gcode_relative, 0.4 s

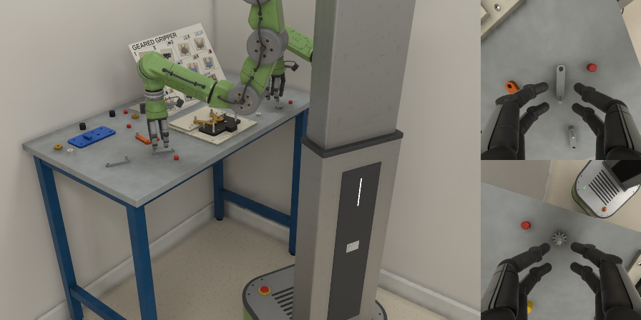R 478 -90 55, 0 0 -100, -68 73 0, 31, tips 19 -23 147, 18 23 147, -18 23 147, -18 -23 146. L 311 442 48, 0 0 -100, -99 17 0, 38, tips 19 27 146, 18 -27 146, -18 -27 146, -18 27 146. Base. Camera -1126 855 776, 79 -39 -48, -45 -90 -1

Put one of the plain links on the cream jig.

T1 G91 G1 X0.0 Y0.0 Z0.0 A0.0 B0.0 C0.0 S31.3
T2 G91 G1 X1.0 Y1.4 Z-30.3 A0.6 B0.4 C0.0 S23.1
T2 M100 (thumb) 0.0 -8.8 0.0
T2 M100 (index) 0.0 8.6 -0.1
T2 M100 (middle) 0.0 6.0 0.1
T2 M100 (ring) 0.0 -6.5 0.0
